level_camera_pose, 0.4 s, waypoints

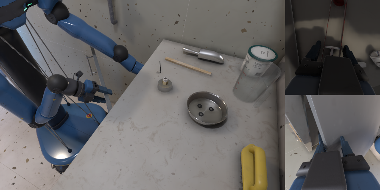R -178 618 524, 72 65 26, -61 76 -22, 51. L 233 915 645, 46 77 -45, -71 0 -71, 75. Camera 1460, 0 76 65, 100 1 0
R455654381572565526439576478051 L558729411546577455429500429075

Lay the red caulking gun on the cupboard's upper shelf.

R455655381572564525439577478048 L562722408545577454429499429071
